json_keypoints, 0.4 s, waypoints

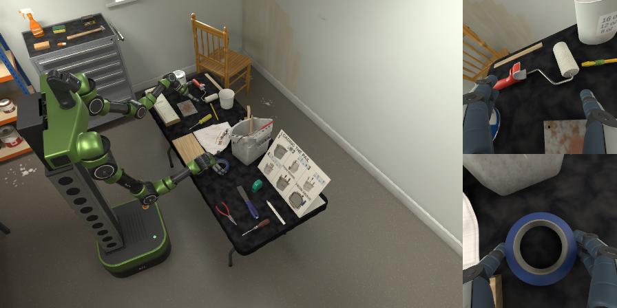R 681 -99 23, 57 0 -82, 0 -100 0, 100, tips 0 -59 146, 12 59 147, -12 59 147. L 754 575 92, 76 28 -59, -3 -89 -46, 126, tips 0 75 145, 12 -74 147, -12 -74 147. Base. Camera 279 -1226 1565, 25 59 -77, 92 -40 -1
{"right": {"points": [612.3, -98.7, 121.0, 681.4, -38.9, 22.6, 681.1, -159.2, 22.9], "thumb": [0.0, -58.6, 145.7], "index": [11.5, 58.6, 146.9], "middle": [-11.5, 59.0, 146.9]}, "left": {"points": [663.2, 541.6, 163.1, 751.3, 510.1, 58.3, 756.4, 639.8, 125.5], "thumb": [0.0, 75.2, 145.4], "index": [11.5, -74.1, 146.5], "middle": [-11.5, -74.1, 146.5]}, "base": [0.0, 0.0, 0.000]}

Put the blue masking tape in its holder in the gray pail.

{"right": {"points": [612.2, -98.7, 151.8, 681.4, -46.3, 53.6, 681.1, -151.6, 53.8], "thumb": [0.0, -47.8, 146.7], "index": [11.5, 47.6, 147.9], "middle": [-11.5, 48.0, 147.9]}, "left": {"points": [663.3, 541.5, 163.0, 751.4, 510.0, 58.2, 756.5, 639.7, 125.4]}}
